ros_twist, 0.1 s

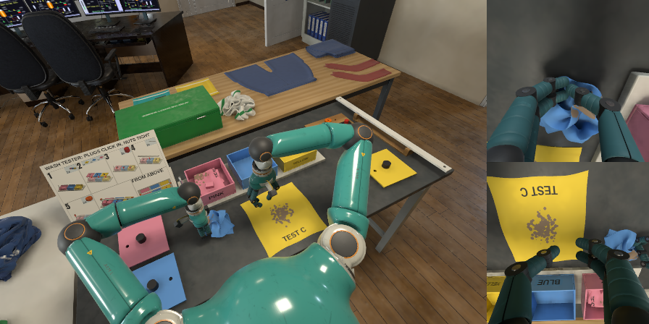R 372 -155 144, -1 1 -100, -1 100 1, 24, tips 0 -21 145, 12 20 146, -12 20 146. L 433 72 16, 0 0 -100, 100 5 0, 0, tips 0 6 142, 12 -6 144, -12 -5 144. Base. Camera -85 67 850, 66 -24 -71, -42 -90 -9

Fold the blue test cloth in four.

right_twist: {linear: {x: 0.000, y: 0.000, z: 0.000}, angular: {x: 0.00, y: 0.00, z: 0.00}}
right_gripper: {position: 0.024}
right_thumb: {thumb_x: 0.000, thumb_y: 0.000, thumb_z: 0.000}
right_index: {index_x: 0.000, index_y: 0.000, index_z: 0.000}
right_middle: {middle_x: 0.000, middle_y: 0.000, middle_z: 0.000}
left_twist: {linear: {x: -0.001, y: -0.002, z: 0.032}, angular: {x: 0.00, y: 0.00, z: 0.00}}
left_gripper: {position: 0.000}
left_thumb: {thumb_x: 0.000, thumb_y: 0.000, thumb_z: 0.000}
left_index: {index_x: 0.000, index_y: 0.000, index_z: 0.000}
left_middle: {middle_x: 0.000, middle_y: 0.000, middle_z: 0.000}
cmd_vel: {linear: {x: 0.000, y: 0.000}, angular: {z: 0.00}}
